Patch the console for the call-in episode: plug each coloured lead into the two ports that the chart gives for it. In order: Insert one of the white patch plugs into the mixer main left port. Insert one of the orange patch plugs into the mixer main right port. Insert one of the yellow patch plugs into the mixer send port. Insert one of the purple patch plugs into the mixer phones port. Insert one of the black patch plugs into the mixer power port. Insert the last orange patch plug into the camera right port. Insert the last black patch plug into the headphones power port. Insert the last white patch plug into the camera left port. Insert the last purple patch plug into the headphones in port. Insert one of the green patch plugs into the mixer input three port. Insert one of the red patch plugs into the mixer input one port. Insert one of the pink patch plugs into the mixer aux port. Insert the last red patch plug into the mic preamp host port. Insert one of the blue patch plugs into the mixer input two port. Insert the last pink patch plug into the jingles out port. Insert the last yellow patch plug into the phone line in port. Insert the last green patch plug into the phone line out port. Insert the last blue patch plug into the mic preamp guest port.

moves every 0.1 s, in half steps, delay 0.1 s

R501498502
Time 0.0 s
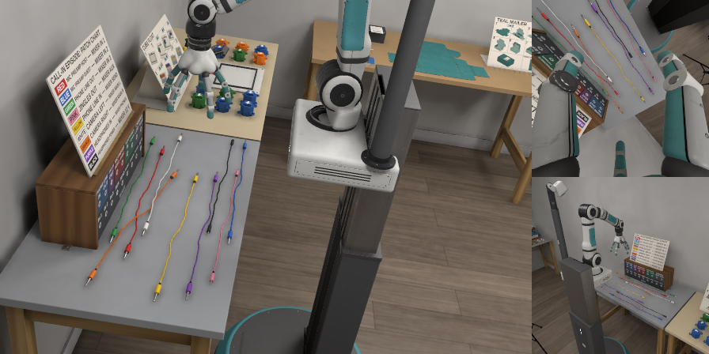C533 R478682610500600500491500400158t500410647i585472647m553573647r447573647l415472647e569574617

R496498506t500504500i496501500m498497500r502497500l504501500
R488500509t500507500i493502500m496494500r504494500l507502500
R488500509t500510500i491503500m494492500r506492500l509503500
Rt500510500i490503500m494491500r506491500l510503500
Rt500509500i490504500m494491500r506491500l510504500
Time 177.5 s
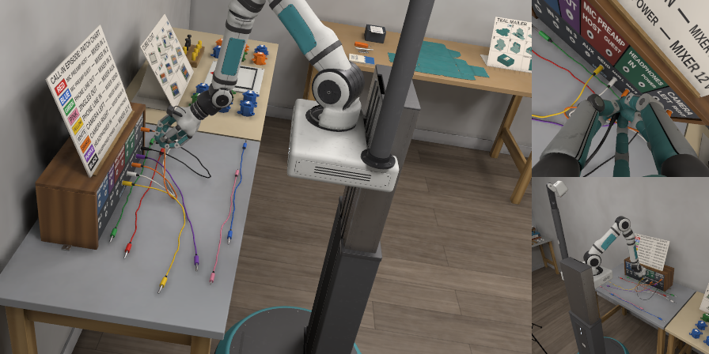C533 R448748661430571496517522596002t500493643i511496645m505506642r495513645l488493645e516604650

R444534534501520504500
R454534519501512502500
R467530510t501514490m488480483l525521478
R478522504t501514490
R487510500t501514490
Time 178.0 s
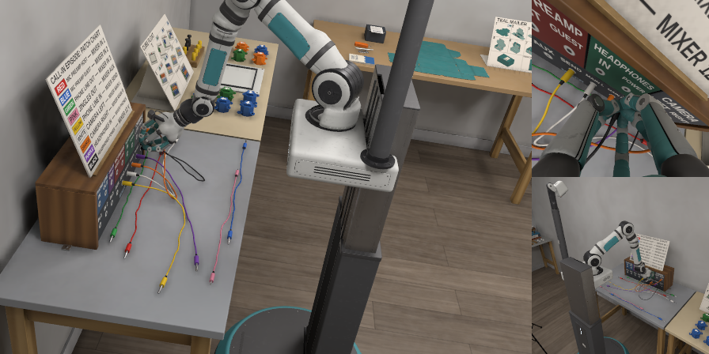C533 R435757668428570505528522593002t500493643i511496645m505506642r495513645l488493645e506616651

Rt501514490i471512473l525521477
Rt501514490
Rt501514490
Rt501514490
R497498499501500502500t501514490r511469475
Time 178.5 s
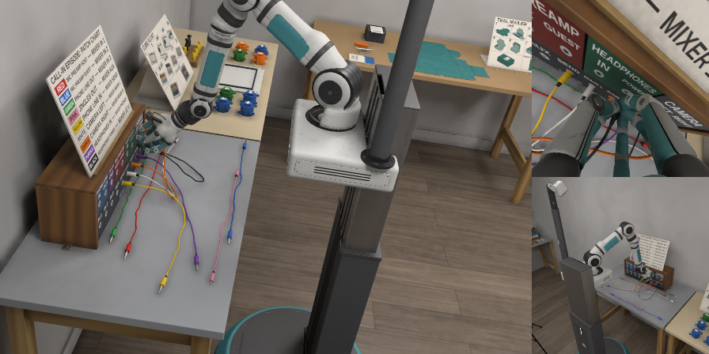C533 R434758667428570505528522593002t500493643i511496645m505506643r495513645l488493645e506616651

R491498499t502514490
R491498499t502514490
R492498501t502514490l525522477
R494498502t502514490
R496498501t502514490
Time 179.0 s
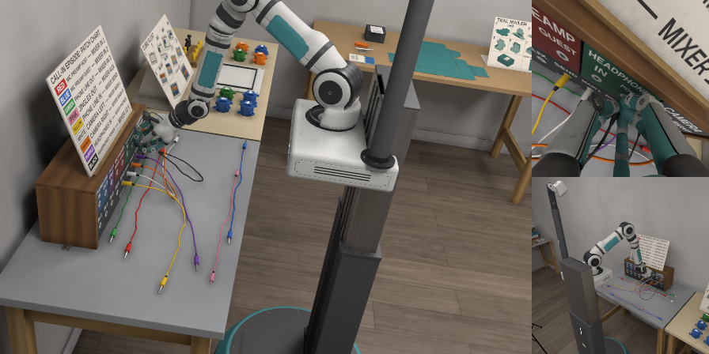C533 R431757667428569505528522593002t500493643i511496645m504506643r495513645l488493645e505617650

R496498501t502513490
R494498500t502513491
Rt502513491i470512473
Rt500515489i471512473l525522477
Rm489480482
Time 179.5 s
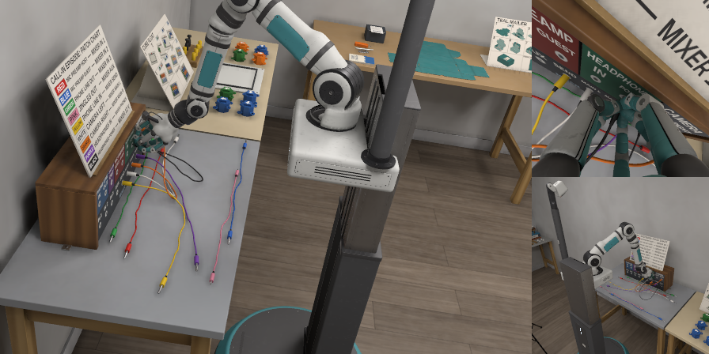C533 R431757667428569505528522593002t500494642i510497645m504506642r495513645l488493645e505617650

hold
R496498501
R498498501
R503498501
R503500501i471511473
R501502502r510469475
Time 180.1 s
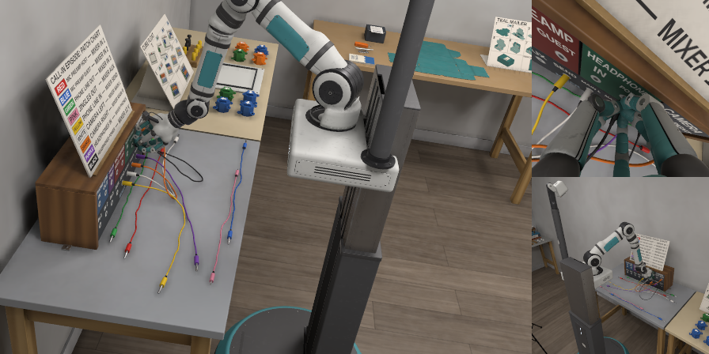C533 R431758667428569505528522593002t500494642i511497645m504506642r495513645l488493645e505617650

R501502502
R499502503
hold
hold
Rr510468475
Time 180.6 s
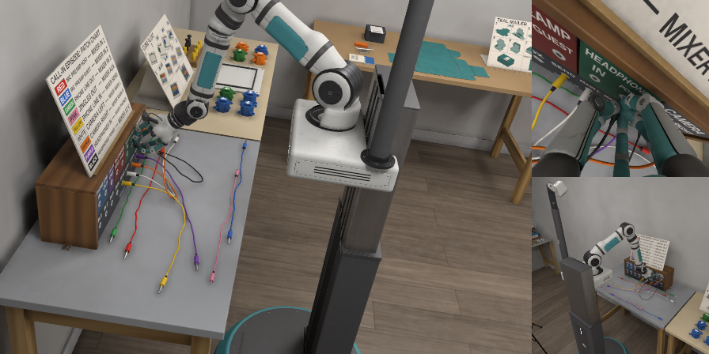C533 R431758668428569505528522593001t500495642i510498644m504506642r495513645l488493645e505618651

Rt500513490i473508478m486481481r511469475l525521477
hold
hold
R500498500
R497496499
R496494500501498502500
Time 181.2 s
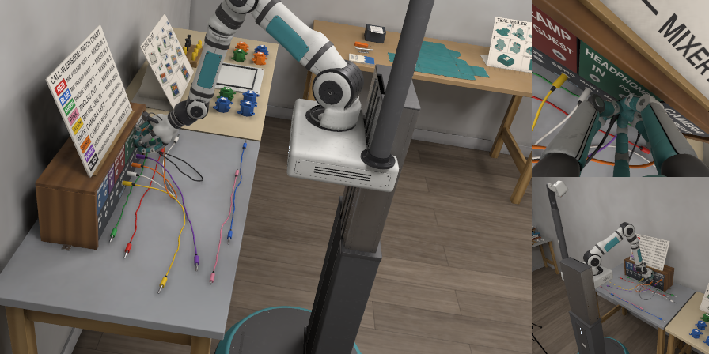C533 R431758668428569505528522593001t500495642i510498644m504506642r495513645l488493645e505618651

R496494500r510468475
R494496500500500504500
R491496499501500508500
R491496499502500510500
R492496501501500508500
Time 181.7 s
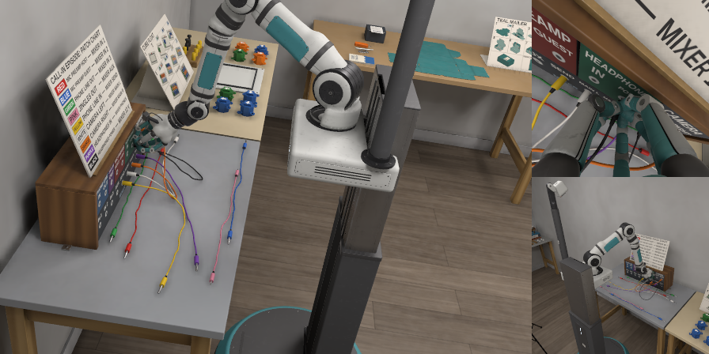C533 R430758668425566506527523594001t500495641i509498644m503506642r495513645l488493645e504619651

R492496501500500506500
hold
hold
R490494502500500506500
R489494500501500508500
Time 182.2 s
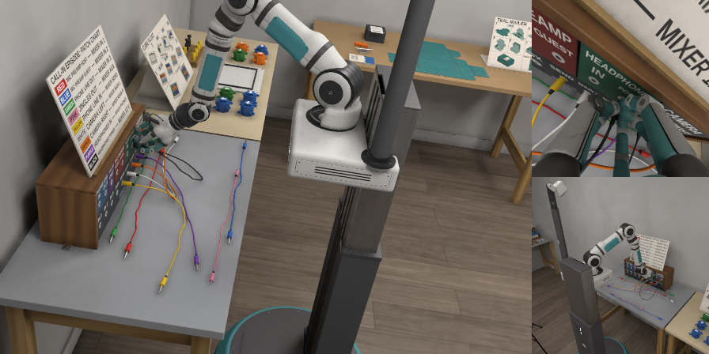C533 R430758668424564506527523593001t500495641i509498644m503506642r495513645l488493645e504620652

R487496500501500508500
R485496501502498510500
R484494502502498510500
R482494503501500508500
R482494503500500506500
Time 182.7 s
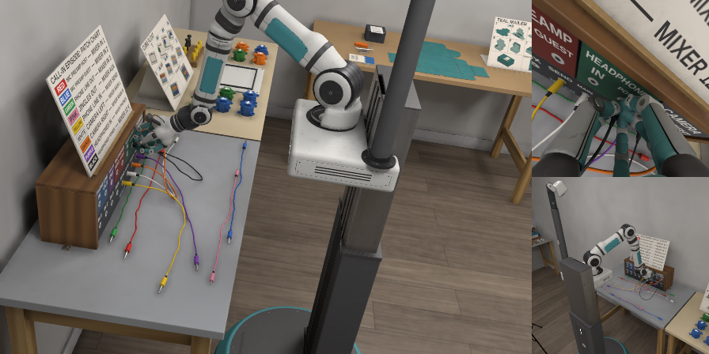C533 R430758668421561506525524594001t500495641i509498644m503506642r495513645l488493645e503621652

Ri475507480
Ri474507478
hold
Rt500512491i475507479m488482483r512469475l525520478
R492496501t500506496i487504492m494491493r507485491l513509492
R498498501t500499500i499500500m500499500r500499500l501500500
R501498502i501500500m500501500r499500500l499500500
R503498501i500500499m500501500
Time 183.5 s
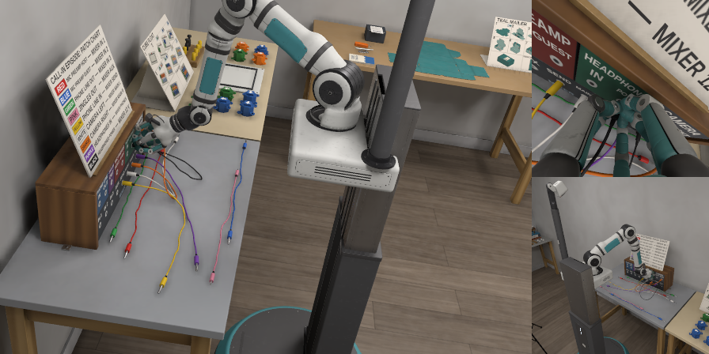C533 R429758668420560506525525594002t500494642i511498645m503506642r495514646l488492646e503622653

R506498500t500500499i500500499m500501499r499499499l499501499
R510498498499500498500t500499499i501500499m501501499r499500499l499501499
R515498499499500496500t500494500i505498499m504504500r497502499l495500499
R516498498500500494500t500487503i509497500m508510503r493505500l489500500
R516498498498502490500t500484504i511495501m510512504r490508500l484500501
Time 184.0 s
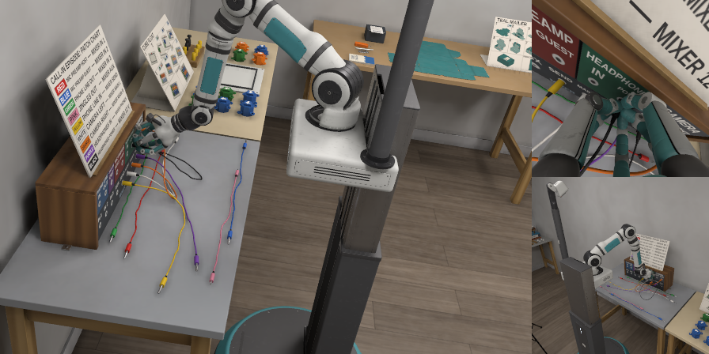C533 R431758668420560505525525594008t500491641i514497645m505508641r493516646l485491645e504621653

R514496497500502487500t500487504i510496502m508511504r493506501l489500502
R512496498499502485500t500492502m506507502l496500501
R510496498499502485500t500496501r499501500
R508498499500500489500m502502501l502500500
hold
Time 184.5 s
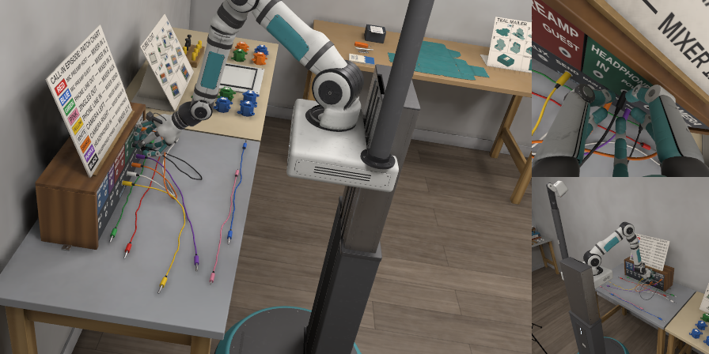C533 R434758667428569506529522593037t500474646i525492646m515521646r484523646l472491646e506617651

R503498501499500498500t500499500
hold
hold
R504496500
R511486500
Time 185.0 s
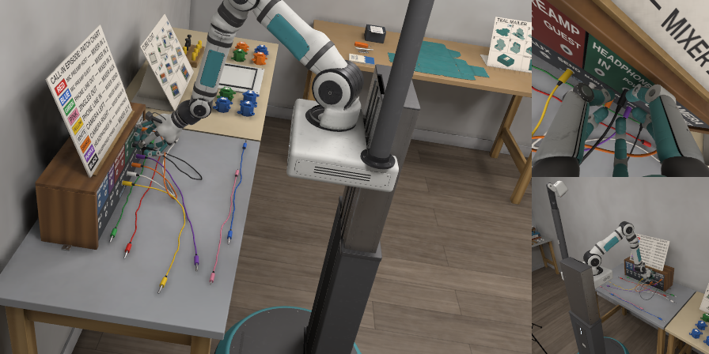C533 R435757667430571506530522593039t500473646i526492646m516522647r484523646l474491646e506616650

R521474499500502500500
R530462502500506500500
R535454508500510500500
R532456518500520500500
R527464526500528500500
